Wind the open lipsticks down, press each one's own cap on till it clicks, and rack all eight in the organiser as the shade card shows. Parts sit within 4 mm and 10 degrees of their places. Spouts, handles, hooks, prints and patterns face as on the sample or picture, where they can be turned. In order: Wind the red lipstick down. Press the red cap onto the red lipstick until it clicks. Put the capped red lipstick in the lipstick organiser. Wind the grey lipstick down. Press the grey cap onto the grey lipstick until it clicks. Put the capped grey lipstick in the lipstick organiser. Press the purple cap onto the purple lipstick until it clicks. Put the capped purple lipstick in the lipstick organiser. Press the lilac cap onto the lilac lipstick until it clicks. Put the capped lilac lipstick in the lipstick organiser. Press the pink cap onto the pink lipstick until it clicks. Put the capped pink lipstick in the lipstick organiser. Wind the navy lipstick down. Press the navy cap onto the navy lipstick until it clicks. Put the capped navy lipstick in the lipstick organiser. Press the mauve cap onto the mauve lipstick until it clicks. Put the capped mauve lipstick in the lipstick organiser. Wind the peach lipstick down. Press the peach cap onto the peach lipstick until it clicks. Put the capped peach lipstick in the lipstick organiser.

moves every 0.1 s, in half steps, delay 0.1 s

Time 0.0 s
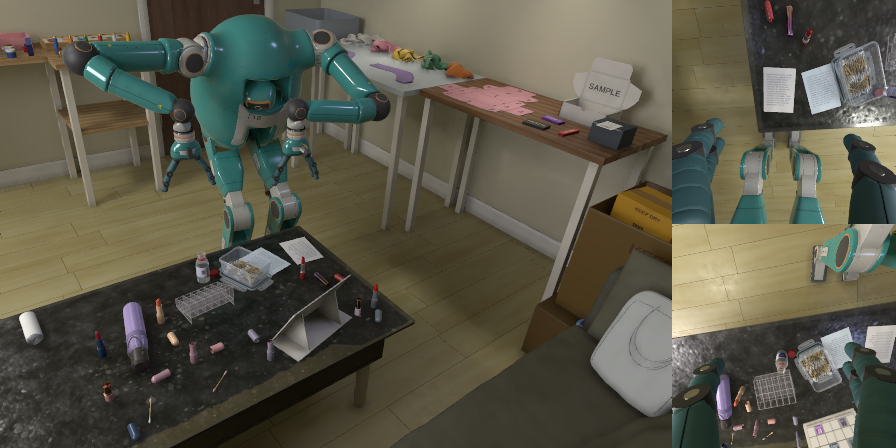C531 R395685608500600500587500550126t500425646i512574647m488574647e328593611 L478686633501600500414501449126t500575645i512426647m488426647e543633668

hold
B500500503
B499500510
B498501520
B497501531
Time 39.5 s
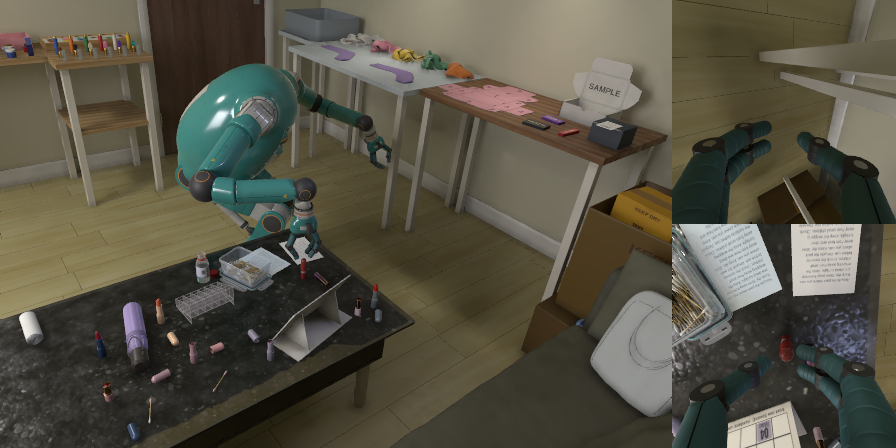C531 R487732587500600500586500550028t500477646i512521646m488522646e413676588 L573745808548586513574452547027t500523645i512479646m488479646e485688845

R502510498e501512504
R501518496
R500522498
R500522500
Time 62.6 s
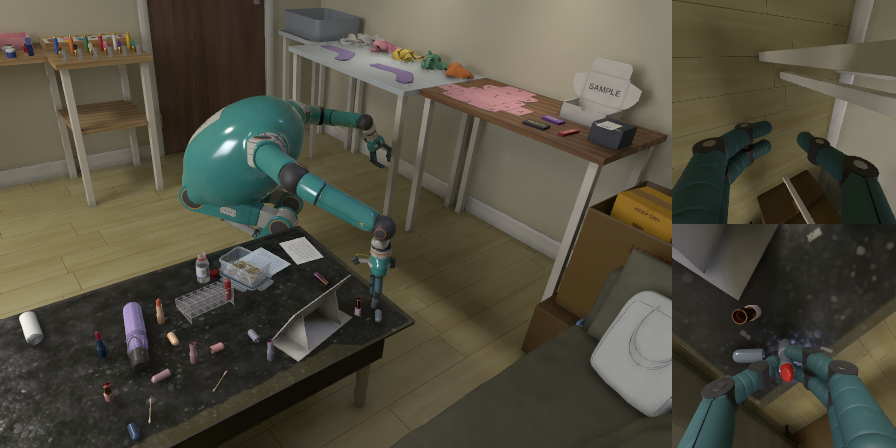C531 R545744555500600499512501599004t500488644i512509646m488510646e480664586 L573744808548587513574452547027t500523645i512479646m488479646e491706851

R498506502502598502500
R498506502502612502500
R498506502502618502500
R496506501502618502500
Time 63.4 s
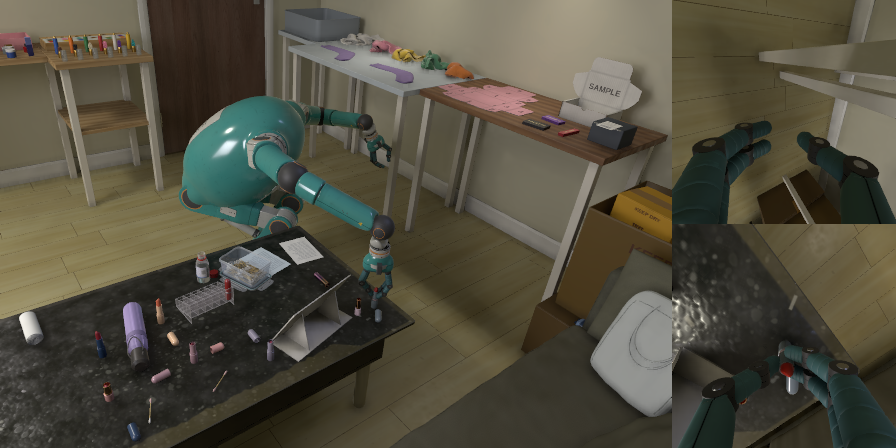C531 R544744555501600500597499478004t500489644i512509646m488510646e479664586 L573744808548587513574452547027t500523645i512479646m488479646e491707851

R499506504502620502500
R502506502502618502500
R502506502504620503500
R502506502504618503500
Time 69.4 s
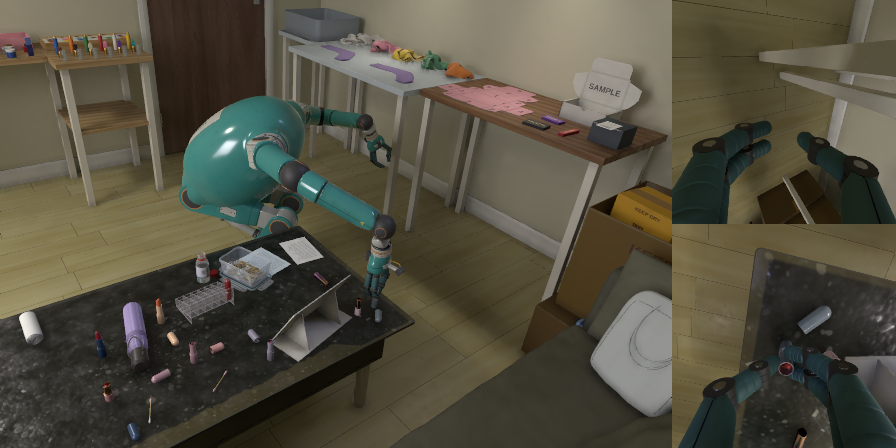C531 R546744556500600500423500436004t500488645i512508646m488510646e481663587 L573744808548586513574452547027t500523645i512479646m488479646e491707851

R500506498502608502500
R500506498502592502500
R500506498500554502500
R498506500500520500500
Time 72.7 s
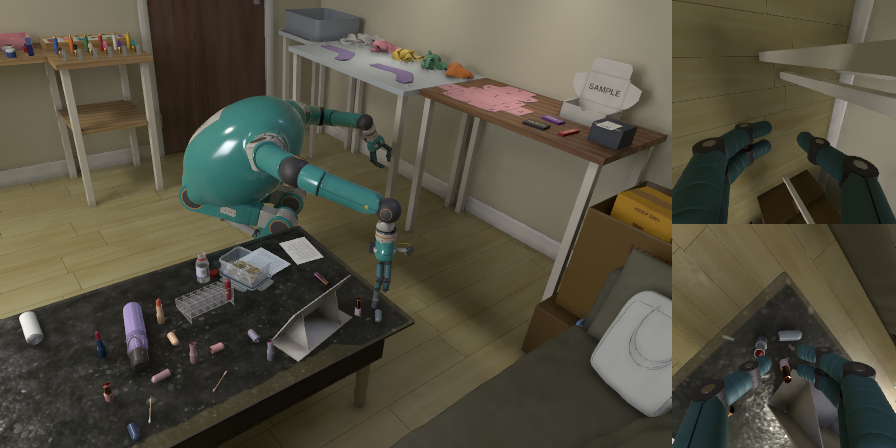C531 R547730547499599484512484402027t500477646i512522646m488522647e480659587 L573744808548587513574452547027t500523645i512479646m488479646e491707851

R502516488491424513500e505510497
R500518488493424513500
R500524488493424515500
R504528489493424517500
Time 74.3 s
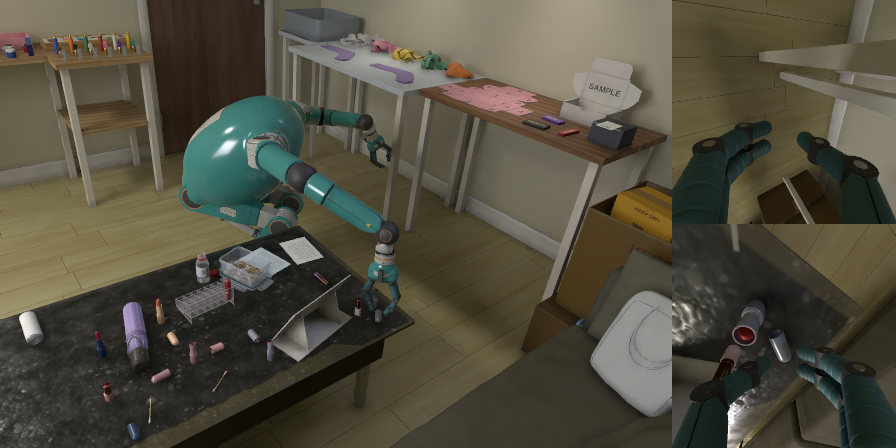C531 R548749542498596473595493469030t500476646i512522646m488523647e486665589 L573744808548587513574452547027t500523645i512479646m488479646e491707851

R500524500i500501500
R500520500
R500514500
R500508500
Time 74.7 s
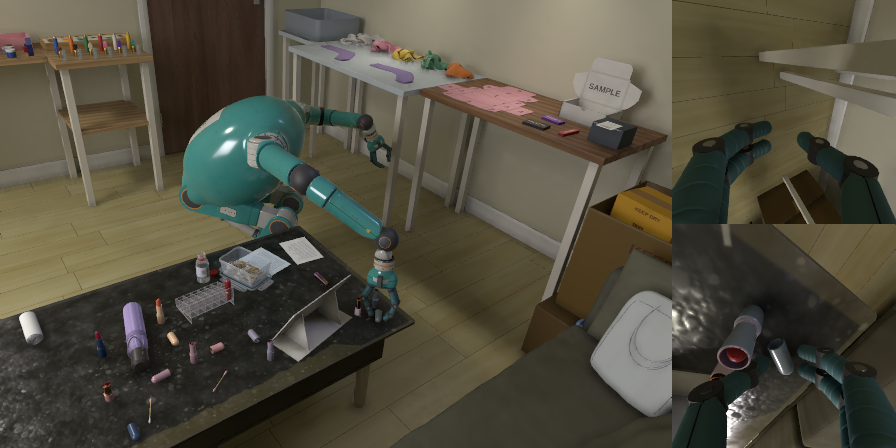C531 R547753542498596473595493469031t500476646i512523646m488523647e488667590 L573744808548587513574452547027t500523645i512479646m488479646e491707851

R500504500
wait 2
Rt500505500i500496500m500495500
R500500500
Rt500505500i500496500m500495500
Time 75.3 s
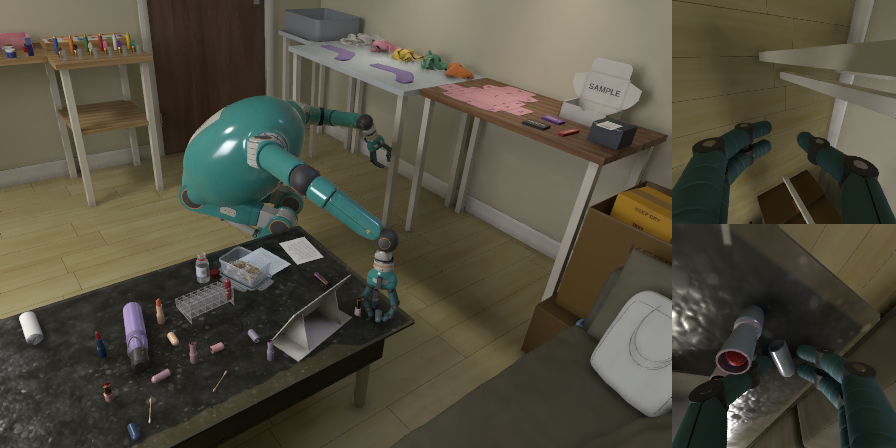C531 R547753542498596473595493469024t500479645i512521646m488520647e488667590 L573744808548587513574452547027t500523645i512479646m488479646e491707851

Rt500505500i500496500m500495500
Rt500505500i500496500m500495500
Rt500501500i500496500m500499500
Rt500499500i500496501
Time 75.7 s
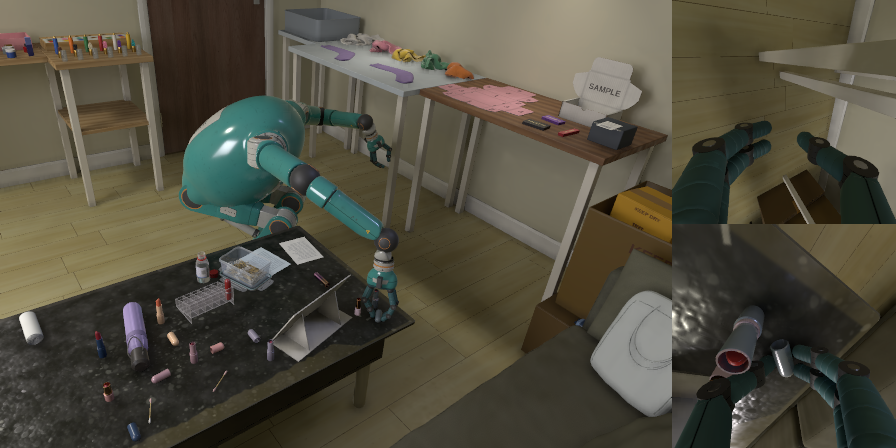C531 R547753542498596473595493469017t500483646i512516646m488517647e487667590 L573744808548587513574452547027t500523645i512479646m488479646e491707851

Ri500496500m500500499
Ri500498500
Rt500505499i500498499m500496499
Rt500509497i500496498m500493498
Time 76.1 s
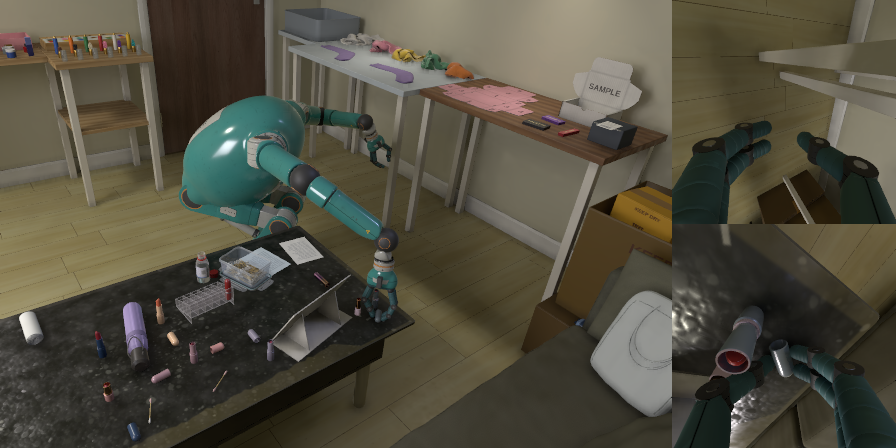C531 R547753542498596473595493469017t500482646i512514647m488517646e487666590 L573744808548587513574452547027t500523645i512479646m488479646e491707851

Rt500511496i500494497m500492498
Ri500493497
R500498500m500492498
R500490500
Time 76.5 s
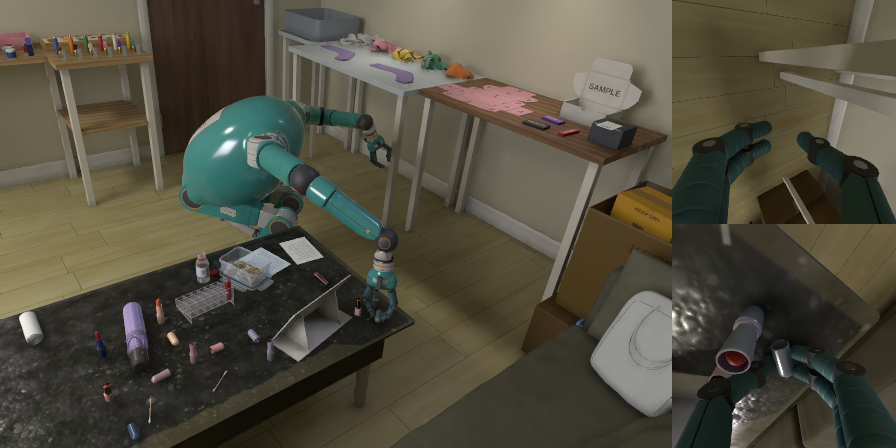C531 R547753542498596473595493469014t500484645i512514646m488516646e487666590 L573744808548587513574452547027t500523645i512479646m488479646e491707851

R500478500
R499450504502506500500
R496426509504516499500
R486420522507540497500
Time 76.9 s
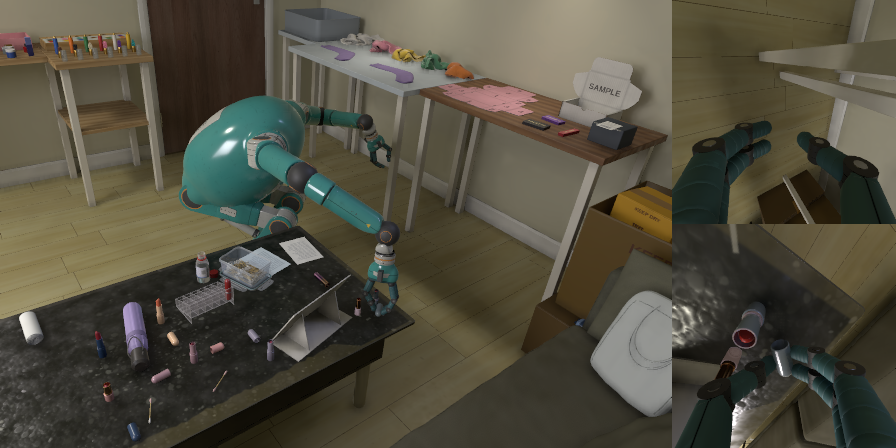C531 R547743543497597475593493463014t500484645i512514646m488515647e484663588 L573744808548587513574452547027t500523645i512479646m488479646e491707851

R477430534511562498500
R474450540512572500500
R474470540510576502500
R474484542507578503500
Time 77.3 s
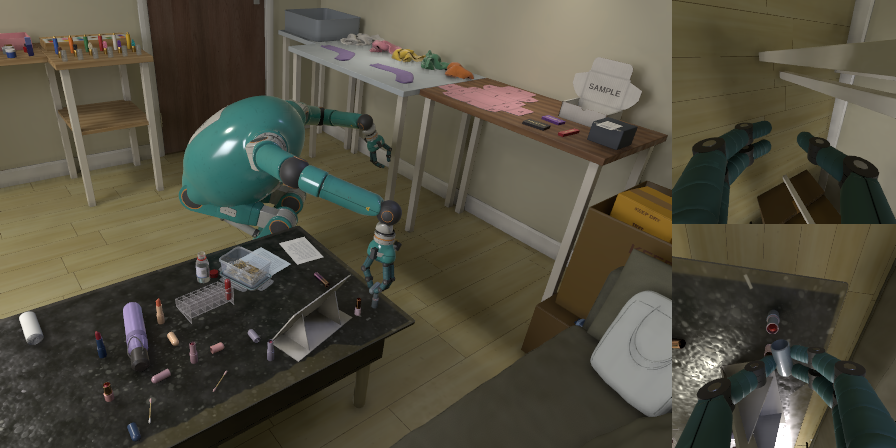C531 R542731551489598485562495422014t500484645i512514646m488515647e480659587 L573744808548587513574452547027t500523645i512479646m488479646e491707851

R474492542507578507500
R474502542504576509500
R474510542502578511500
R472520541500578512500
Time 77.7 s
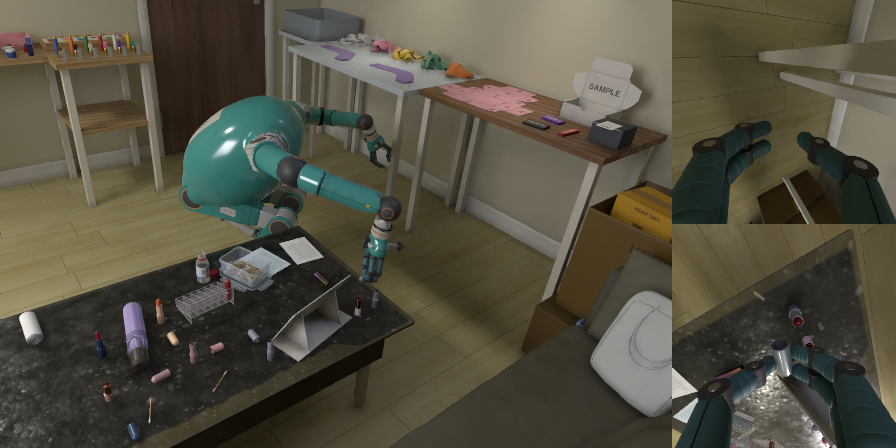C531 R535731561479598497508499400014t500484645i512514646m488515647e478659586 L573744808548587513574452547027t500523645i512479646m488479646e491707851

R474532542499576516500e501512496
R476552538497570516500
R479568533497562516500
R488562522498540510500
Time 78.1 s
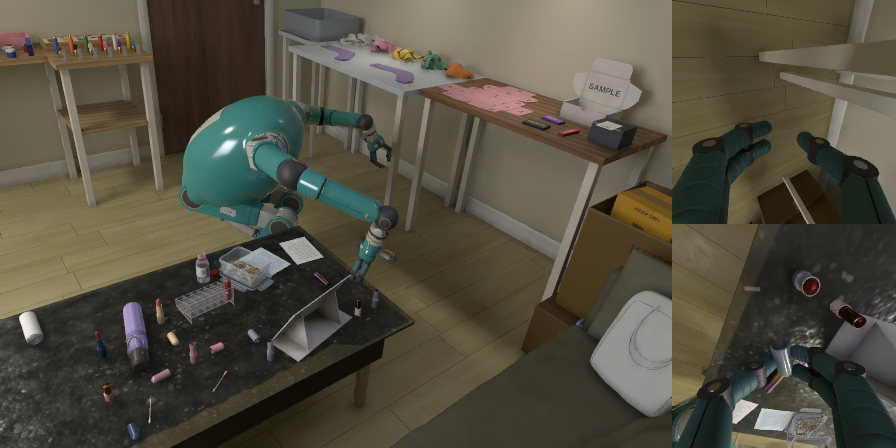C531 R530742570470595509456494410014t500484645i512514646m488515647e480662586 L573744808548587513574452547027t500523645i512479646m488479646e491707851

R495544507499516504500
R500522502
R500506500
R500500500498500500500
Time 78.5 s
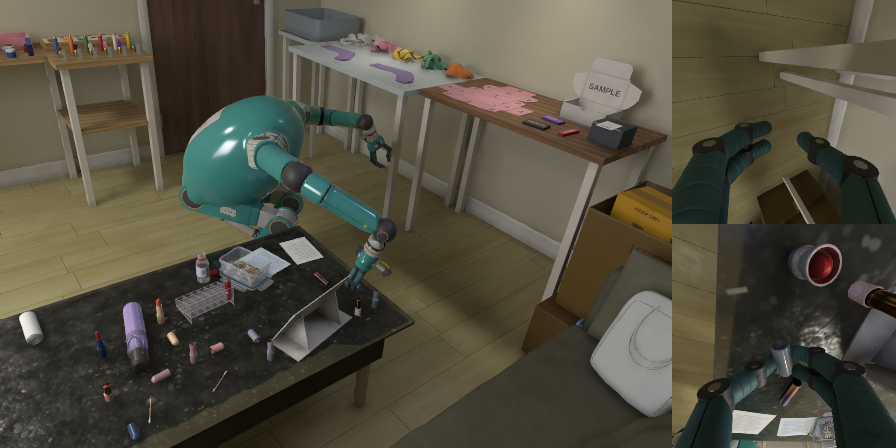C531 R529748571469594511450493414014t500484645i512514646m488515647e482663587 L573744808548587513574452547027t500523645i512479646m488479646e491707851

hold
R500500500500500500500
R500500500500500500500
R498502498494502497500
R498504500489502494500
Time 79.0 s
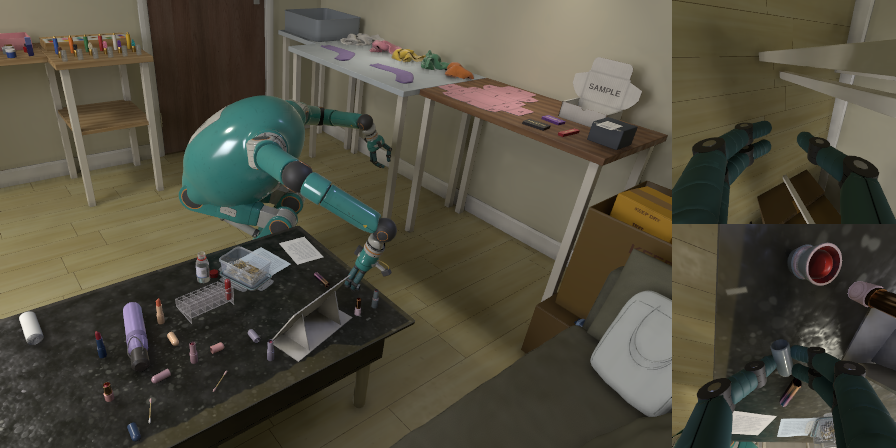C531 R529748571469595509450492414014t500484645i512514646m488515647e481663587 L573744808548587513574452547027t500523645i512479646m488479646e491707851

R500510500491502494500
R500516500495500495500
R500520500
R500516500
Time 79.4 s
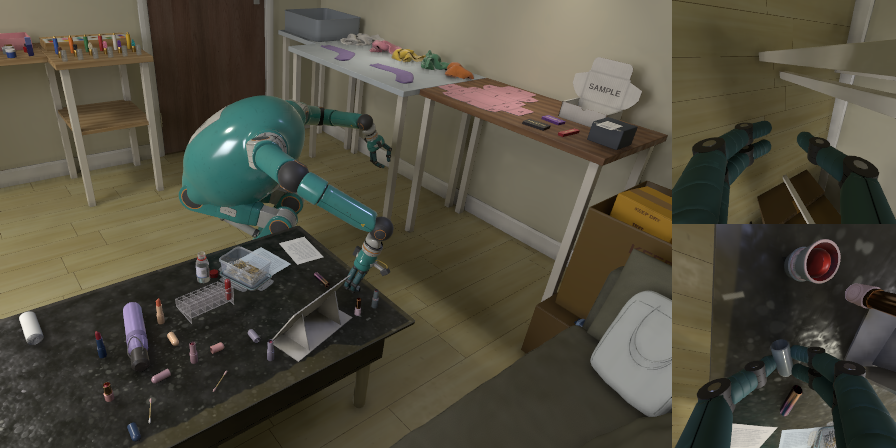C531 R529751570473596504449489415014t500484645i512514646m488515647e479663586 L573744808548587513574452547027t500523645i512479646m488479646e491707851

R500514500
R500512500
R500506500
hold
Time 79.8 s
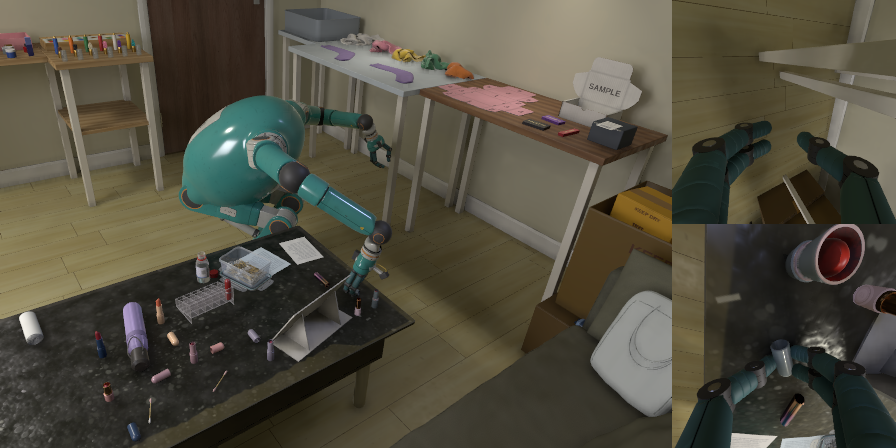C531 R529753570473596504449489415014t500484645i512514646m488515647e480663586 L573744808548587513574452547027t500523645i512479646m488479646e491707851

hold
Rt500505498i500497499m500496498
R500500500t500499500i500499500m500499500
Rt500498500i500501500m500501500
Rt500498500i500503500m500503500
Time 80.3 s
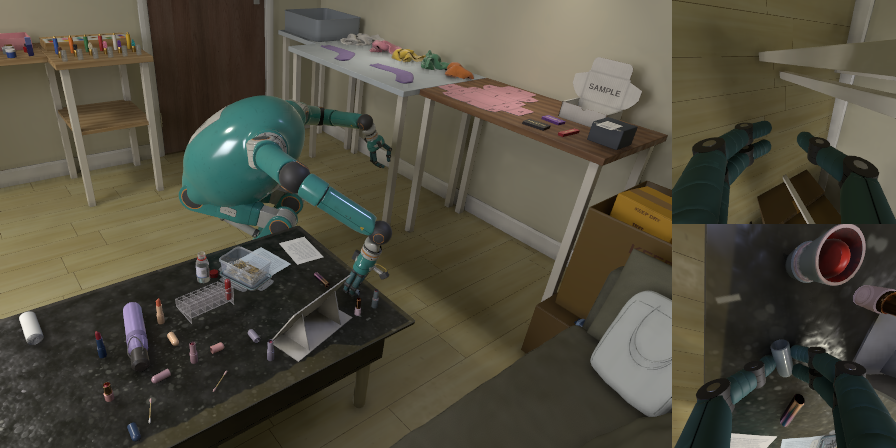C531 R529753570473596504449489415017t500482645i512515647m488516647e480663586 L573744808548587513574452547027t500523645i512479646m488479646e491707851

Rt500497500i500504500m500504500
R500498500t500495500i500506500m500505500
R500492500t500496500
R500482500
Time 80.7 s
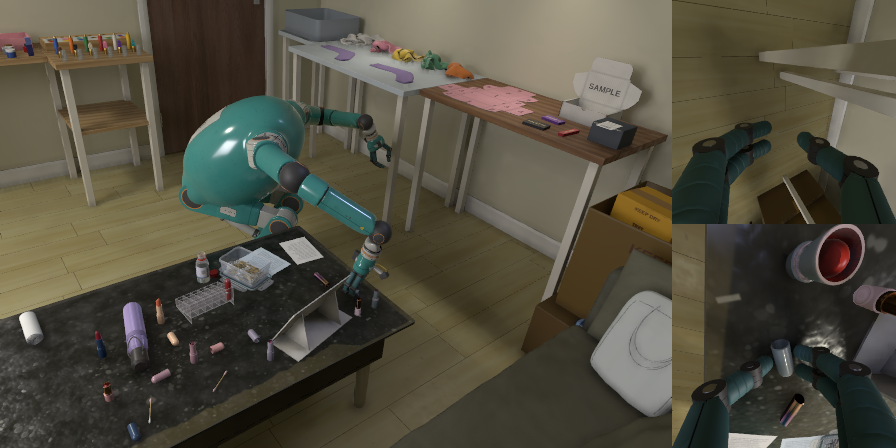C531 R529753570473596504449489415026t500478645i512520646m488521647e480663586 L573744808548587513574452547027t500523645i512479646m488479646e491707851

R500470500498500498500
R498462502497498493500
R495472503492494480500
R491488502484490466500
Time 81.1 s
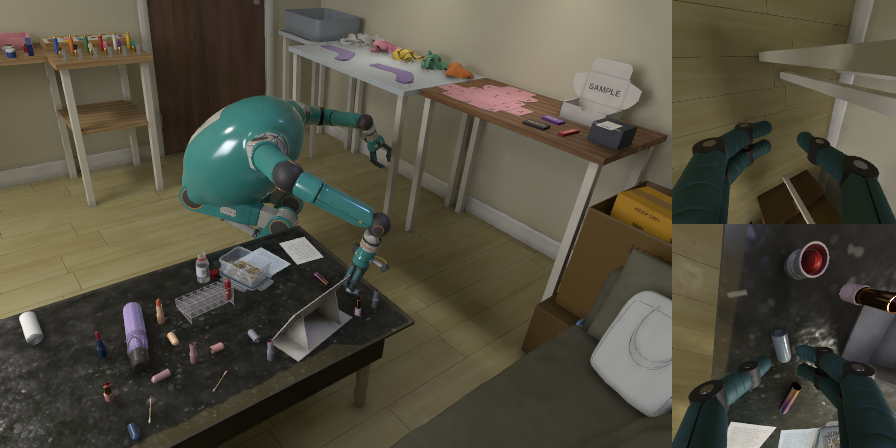C531 R529746571480598500450490414028t500477645i512522647m488522647e471662583 L573744808548587513574452547027t500523645i512479646m488479646e491707851

R489498504480486457500
R491500504476484455500
R491500504474484454500
R491500504474486454500
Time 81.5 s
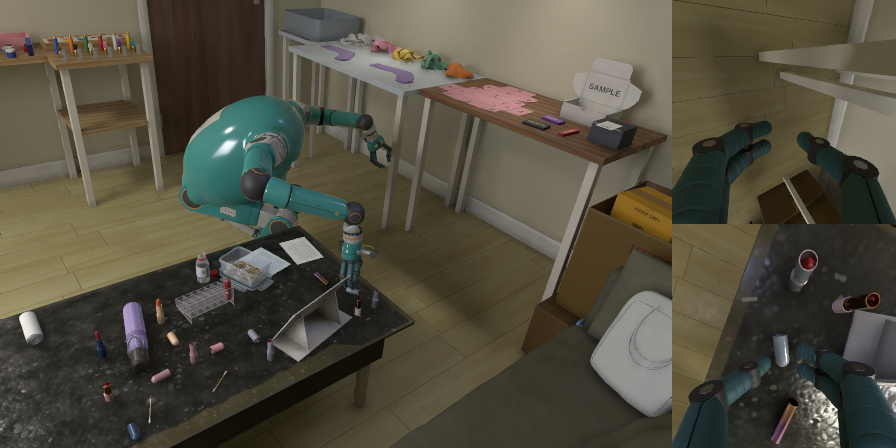C531 R528745571515597483457491410028t500477645i512522647m488522647e446669578 L573744808548587513574452547027t500523645i512479646m488479646e491707851

R495502505480490466500
R497504506488492479500
Re485498501
R498500500498500498500
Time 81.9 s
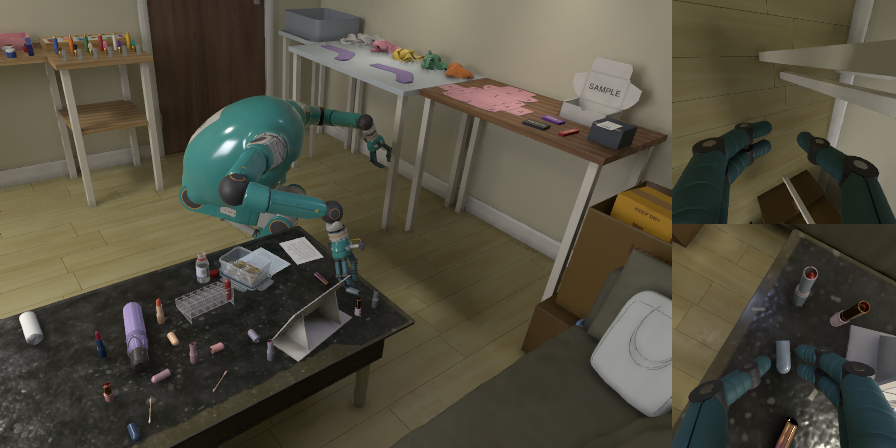C531 R527745572534591475461489408028t500477645i512522647m488522647e436672579 L573744808548587513574452547027t500523645i512479646m488479646e491707851

hold
R500502500
R500504498
R498514498
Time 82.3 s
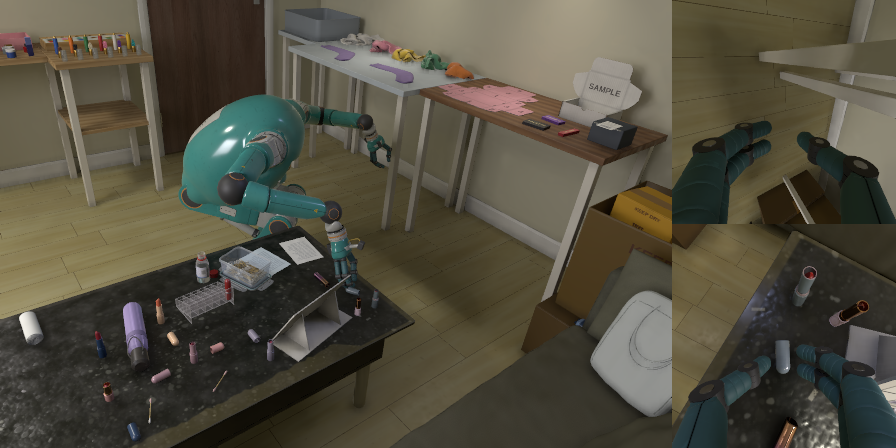C531 R527745572534591475461489409028t500477645i512522647m488522647e436672579 L573744808548587513574452547027t500523645i512479646m488479646e491706851

R498524498500502500500
R500528498
R500524498
R500518500
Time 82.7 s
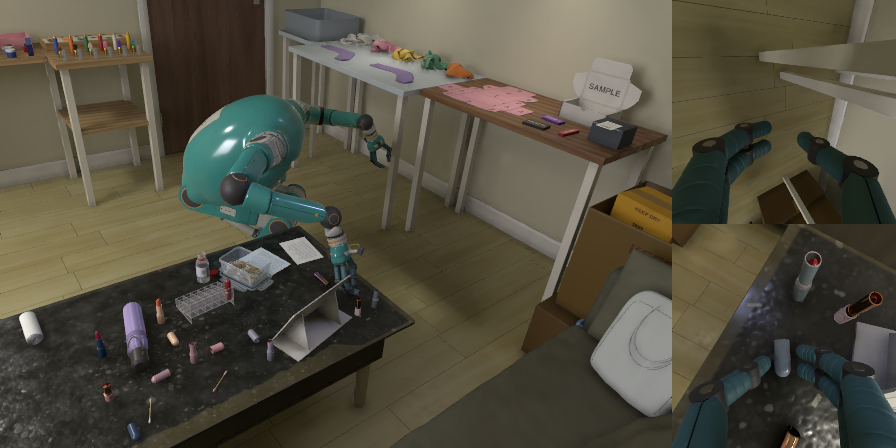C531 R527751572534591474460489409028t500477645i512522647m488522647e438672579 L573744808548587513574452547027t500523645i512479646m488479646e491706851

R500514500
R500510500
R500506500
hold
hold
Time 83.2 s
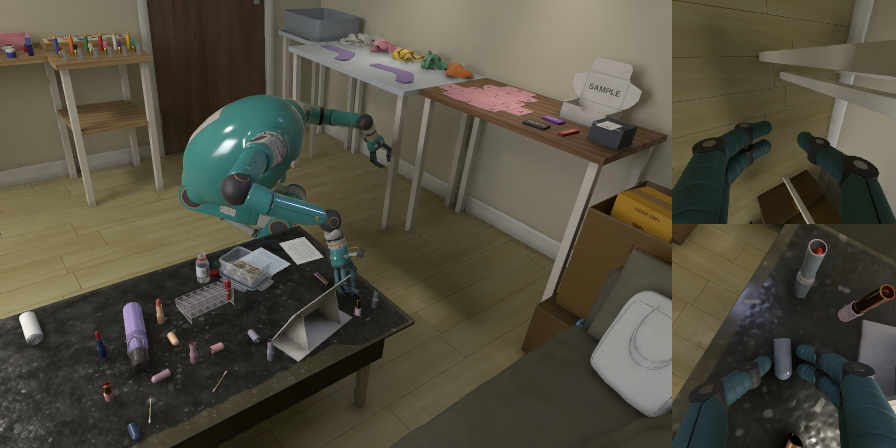C531 R527752572534591474460489409028t500477645i512522647m488522646e438672578 L573744808548587513574452547027t500523645i512479646m488479646e491706851

R498502500t500504500i500495500m500495500
hold
R500500500t500504500i500495500
Rt500504500i500495500m500495500
R500502500t500504500i500495500m500495500
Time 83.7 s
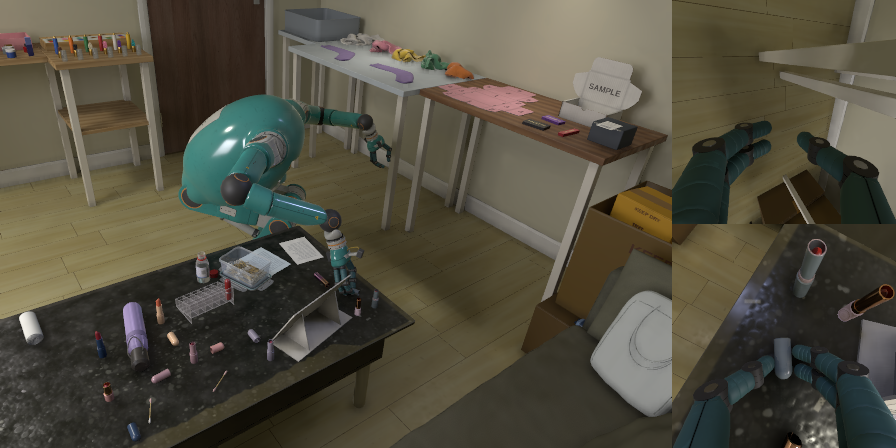C531 R527752572534591474460489409018t500482645i512516647m488518646e438672578 L573744808548587513574452547027t500523645i512479646m488479646e491706851

Rt500504500i500495500m500495500
Rt500499500i500499500m500498500
Rt500503499i500498499m500498499
Rt500507497i500495498m500495498
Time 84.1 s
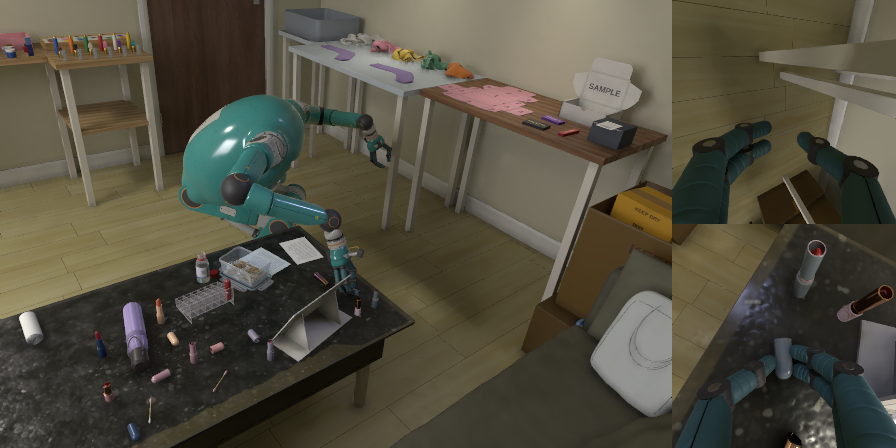C531 R527752572534591474460489409016t500482646i512514647m488516647e438672578 L573744808548587513574452547027t500523645i512479646m488479646e491706851

Rt500511496i500493497m500493497
hold
Rt500509497m500493498
Rt500508497
R500498500t500505498i500496499m500496499
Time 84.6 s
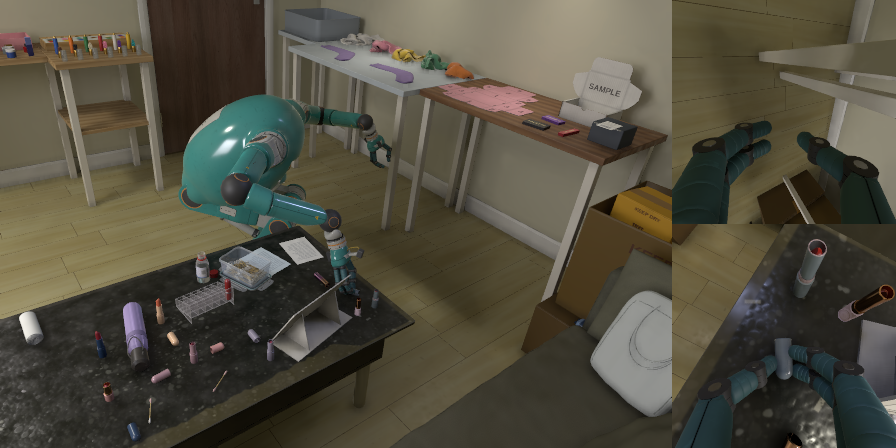C531 R527752572534591474460489409013t500485645i512513646m488515646e438672578 L573744808548587513574452547027t500523645i512479646m488479646e491706851

R500490500
R500478500500498502500
R503456496493488503500i500497499m500495498
R507438493487472506500m500494498
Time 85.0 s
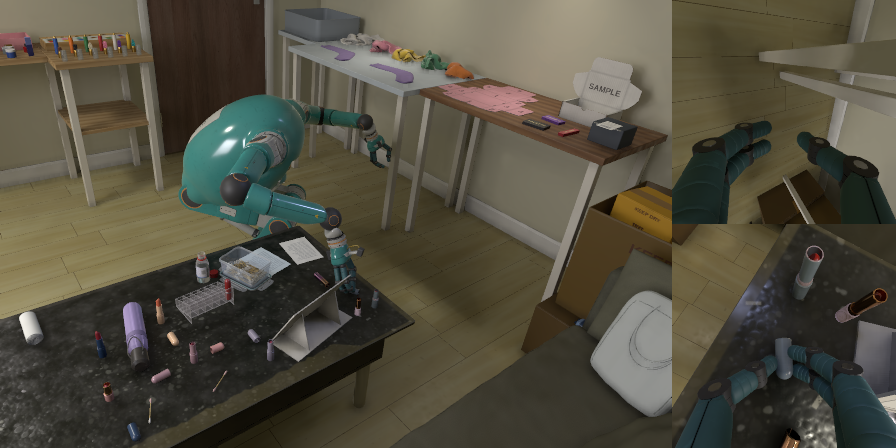C531 R527749572533591474462488408012t500485645i512512646m488516646e437672579 L573744808548587513574452547027t500523645i512479646m488479646e491706851

R512442488475454512500
R517454485466440516500e512482500
R521464484464434519500e512476500
R520470481463432521500
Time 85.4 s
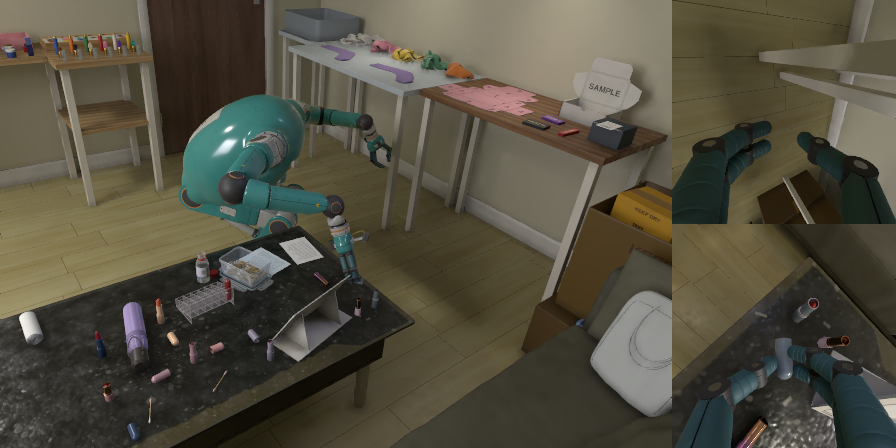C531 R531737569535588469500467406012t500485645i512512646m488516646e438669579 L573744808548587513574452547027t500523645i512479646m488479646e491706851

R520474481461432521500
R520474483461434521500
R520478483461436523500
R520482483461436525500
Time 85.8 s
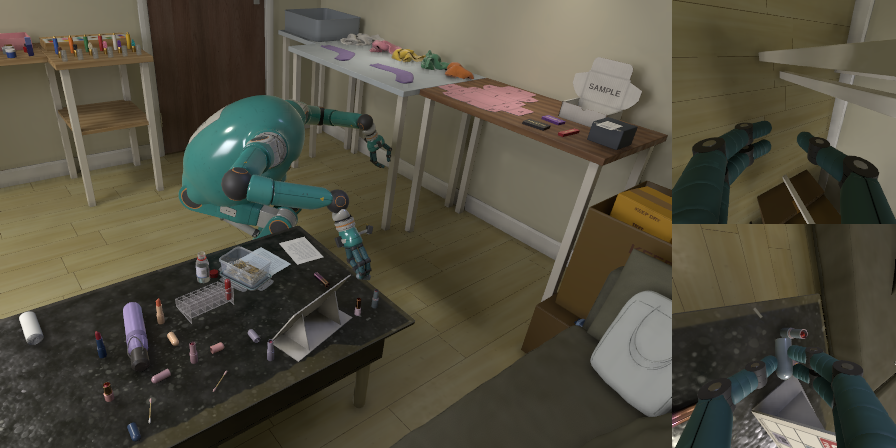C531 R535731565538585463550447432012t500485645i512512646m488516646e440667579 L573744808548587513574452547027t500523645i512479646m488479646e491707851

R521484484460436527500
R520486483460438529500e516482501
R520488483458438529500
R520490483457440530500
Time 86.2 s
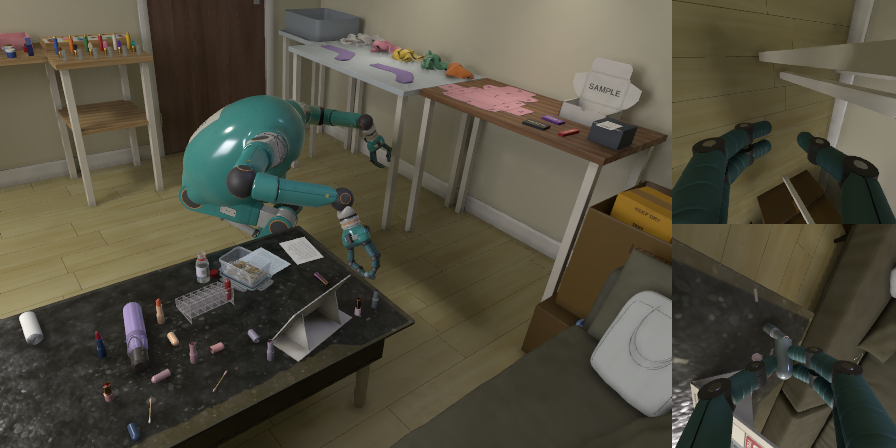C531 R540727561540581456584449482012t500485645i512512646m488516646e444664579 L573744808548587513574452547027t500523645i512479646m488479646e491706851

R520492481459440533500
R520496483459442533500
R520504483459444533500
R517512485461448531500i500498499
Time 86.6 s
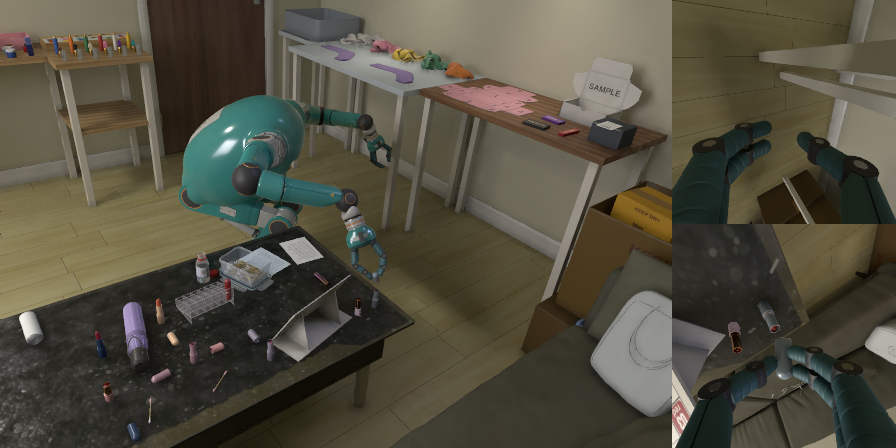C531 R544726557542576450590474535012t500485645i512512646m488516646e448663579 L573744808548587513574452547027t500523645i512479646m488479646e491706851

R512518488471464523500
R507522493483480513500
R502516498493490507500t500506498
hold
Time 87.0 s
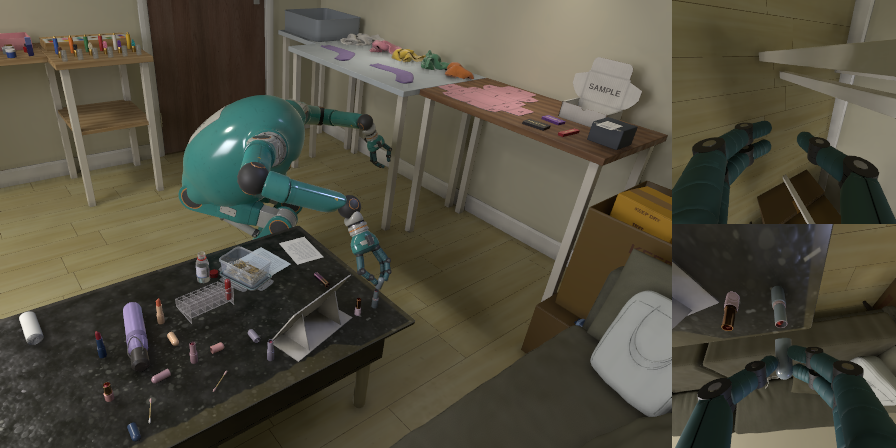C531 R546730555543573446581496559012t500485645i512512646m488516646e451663579 L573744808548587513574452547027t500523645i512479646m488479646e491707851

hold
hold
R500508502500500502500
R499514504497498504500
R497514504
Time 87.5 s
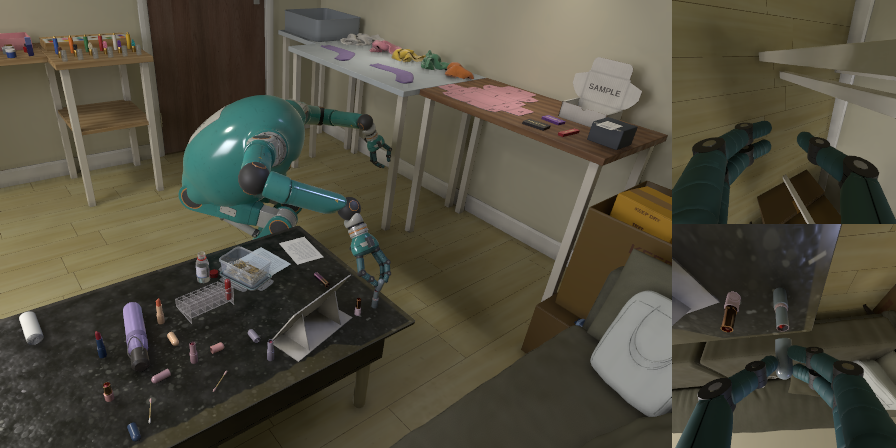C531 R546732555542573446580497559012t500485645i512512646m488516646e452663579 L573744808548587513574452547027t500523645i512479646m488479646e491707851

R497510504
R497506504
R497504506
R497502506
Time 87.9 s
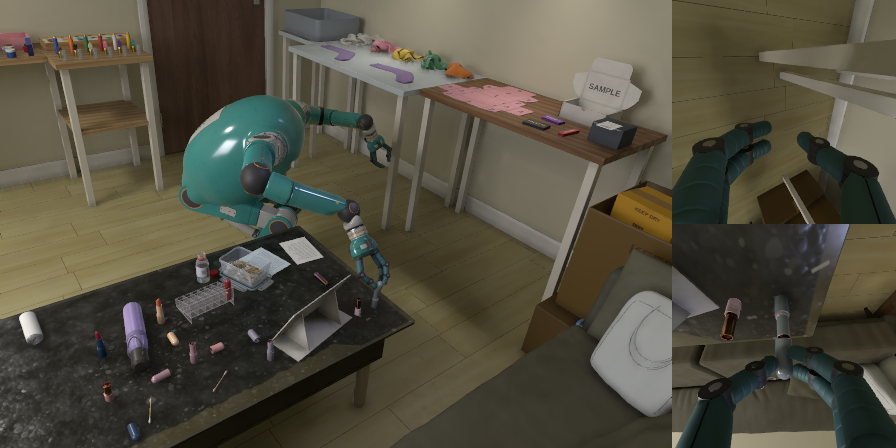C531 R546734556542573446580498560012t500485645i512512646m488516646e452663579 L573744808548587513574452547027t500523645i512479646m488479646e491707851

R497502506498502500500
R497504506493502497500
R497506506487500493500
R497506504487500493500
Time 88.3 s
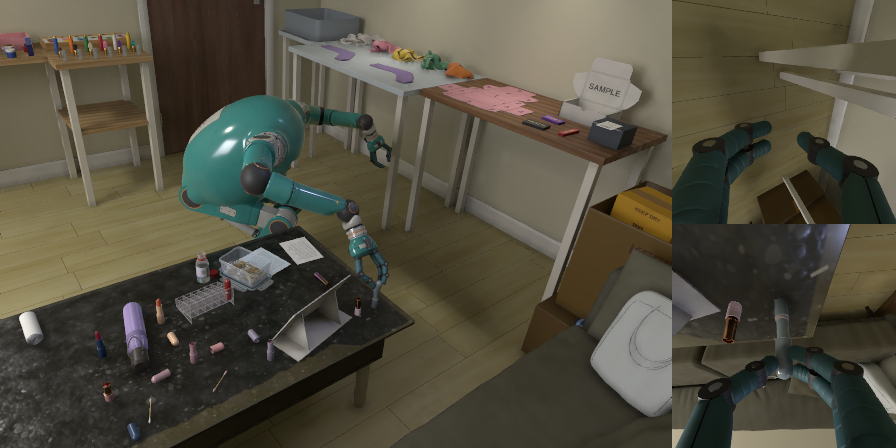C531 R545734558543570443580499560012t500485645i512512646m488516646e452663579 L573744808548587513574452547027t500523645i512479646m488479646e491707851

R498504502491500494500
R500502500494500497500
hold
hold
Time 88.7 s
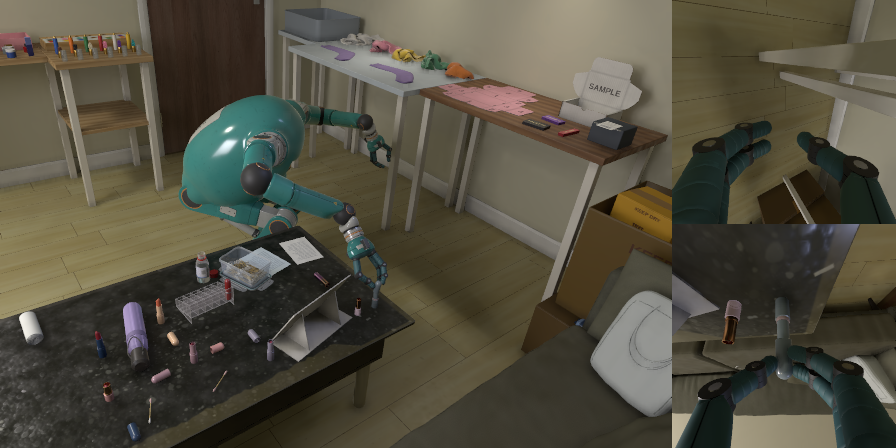C531 R545735558546565439580500560012t500485645i512512646m488516646e453663579 L573744808548587513574452547027t500523645i512479646m488479646e491706851

hold
R498510502489500494500
R497518506478500488500
R497524506478500486500
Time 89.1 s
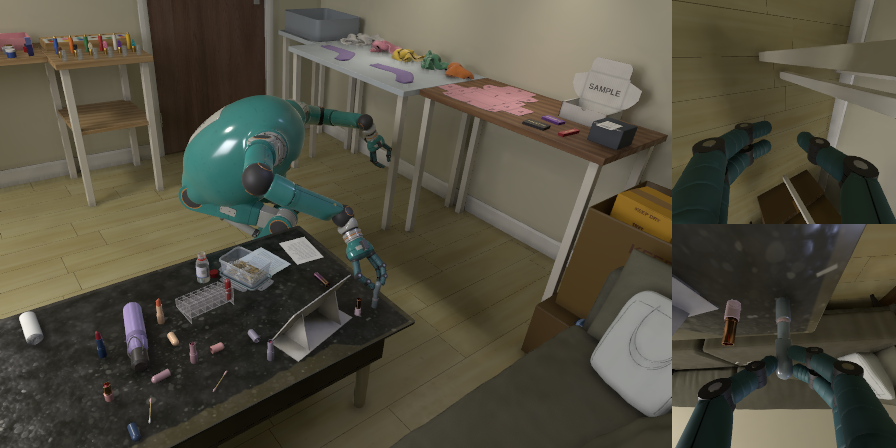C531 R545737558549558434580501560012t500485645i512512646m488516646e455663580 L573744808548587513574452547027t500523645i512479646m488479646e491706851

R497526504482502488500
R499522504487502493500
R500514502494500497500
R500506500
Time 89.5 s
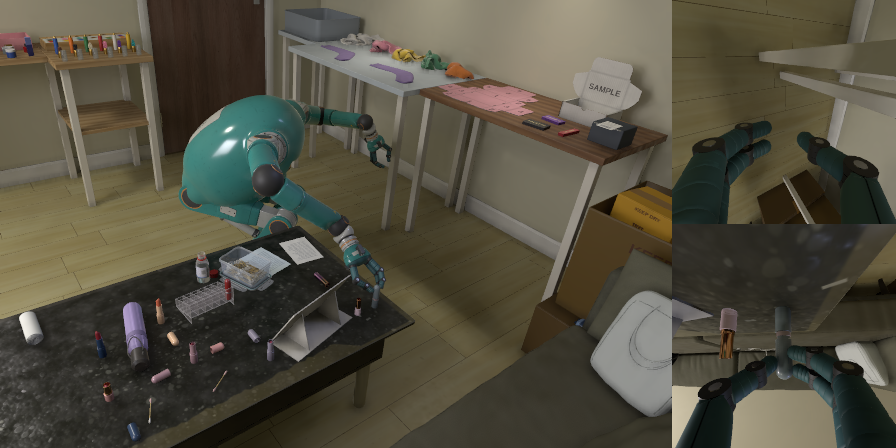C531 R544741559552548429580502560012t500485645i512512646m488516646e461664580 L573744808548587513574452547027t500523645i512479646m488479646e491706851

R500502500
hold
hold
Rt500503499i500499500m500496499
R500498500t500499500i500499500m500499500
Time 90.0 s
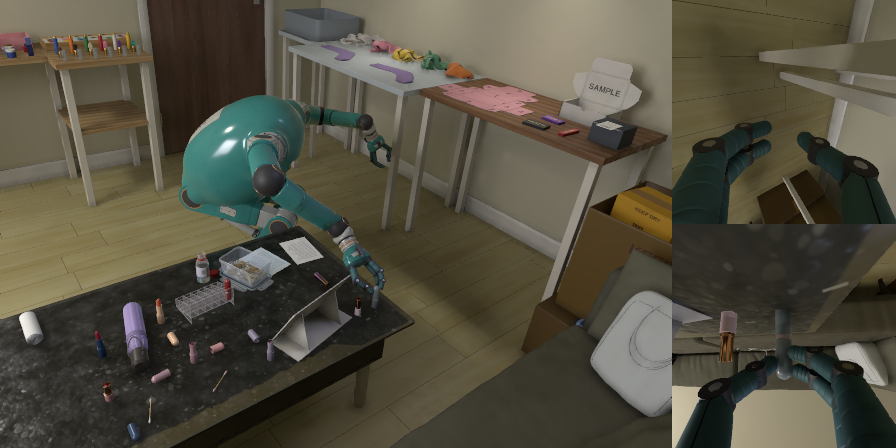C531 R544742559552548429580502560012t500485645i512512646m488516646e461664580 L573744808548587513574452547027t500523645i512479646m488479646e491706851

Rt500498500i500502500m500502500
Rt500497500i500503500m500503500
Rt500497500i500505500m500504500
R500498502t500496500i500507500m500504500
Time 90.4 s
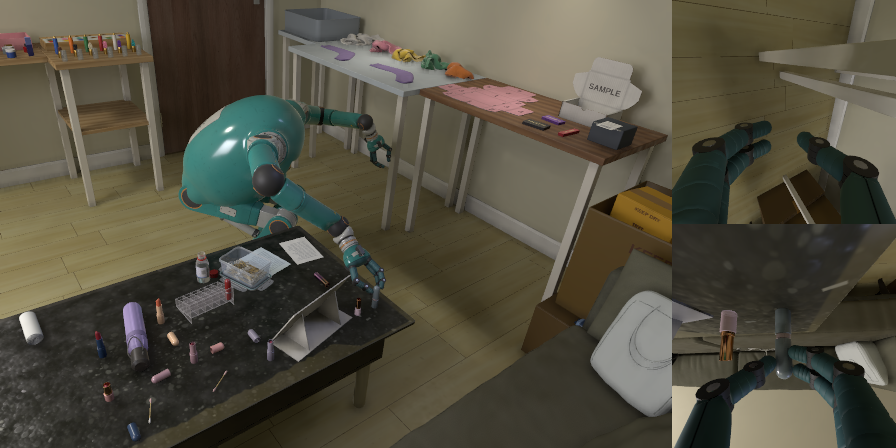C531 R544741559552548429580501560017t500482645i512514646m488518647e461664580 L573744808548587513574452547027t500523645i512479646m488479646e491706851

R497492504t500496500i500506500
R495482503m500502500
R495460505499498504500i500503500
R494444509500494512500e456492496
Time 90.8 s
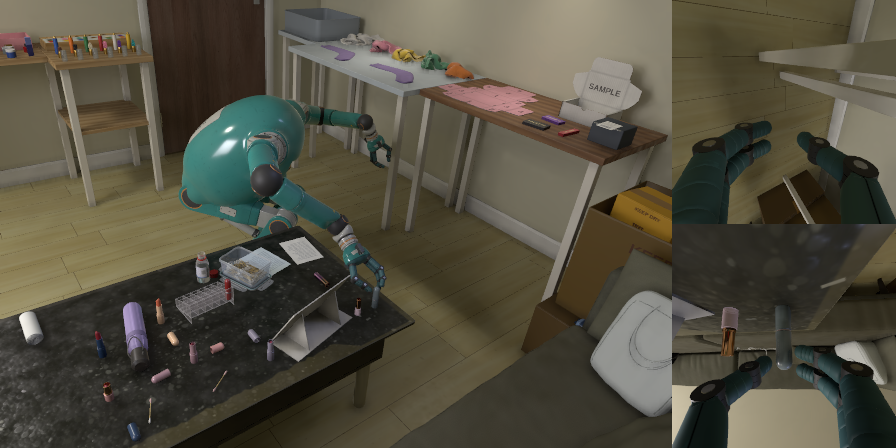C531 R544738560551549429580502560026t500478645i512520646m488521647e457664580 L573744808548587513574452547027t500523645i512479646m488479646e491707851

R497448504501486527500e460488498
R500462498502478541500
R503472494501472547500
R505478495503466549500
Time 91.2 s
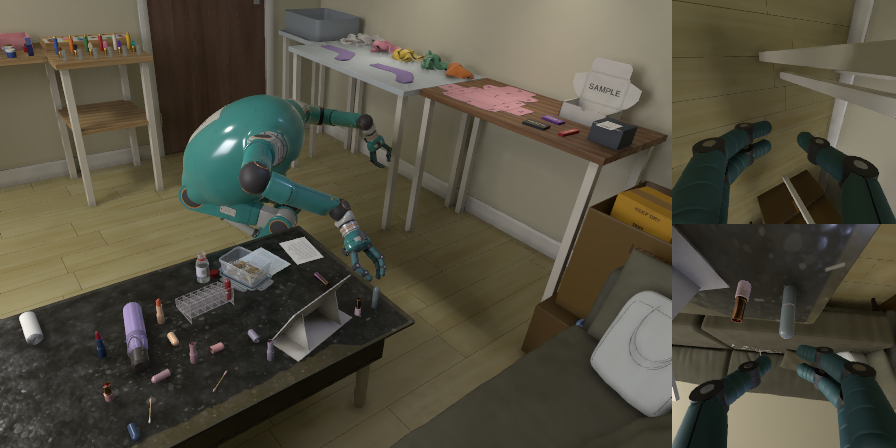C531 R543728560547560436570519569027t500478645i512522646m488522647e450662579 L573744808548587513574452547027t500523645i512479646m488479646e491706851

R505482495505464550500
R505486495505462548500
R505490493505458546500
R505494493508454544500
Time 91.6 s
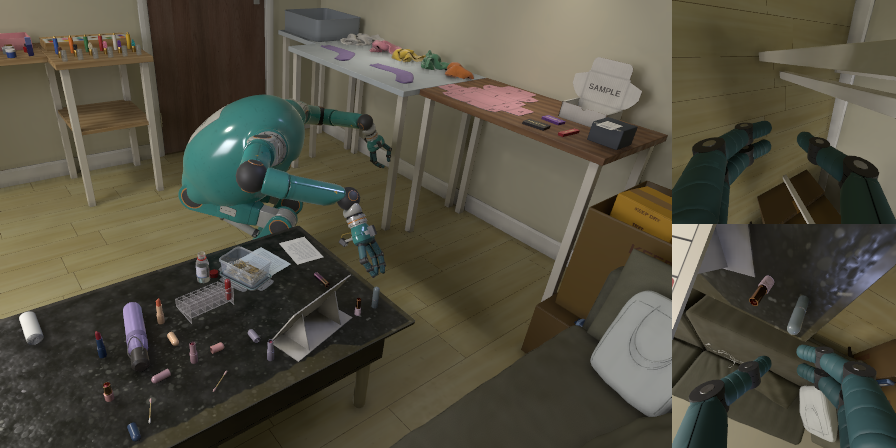C531 R544725559537577449538537585027t500478645i512522646m488522647e451661580 L573744808548587513574452547027t500523645i512479646m488479646e491706851

R505496493510452545500
R507496495512450543500
R505500493515446540500
R505502493516444536500
